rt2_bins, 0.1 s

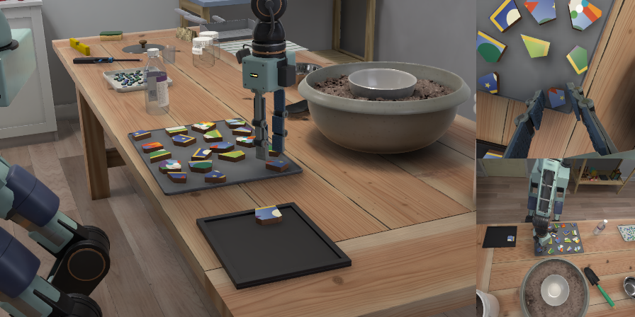R 548 50 48, 0 0 -100, 70 71 0, 42. Base. Camera 359 -1178 510, 9 93 -37, 99 -11 -3

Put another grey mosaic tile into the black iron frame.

0 129 128 125 128 128 128 178 128 128 128
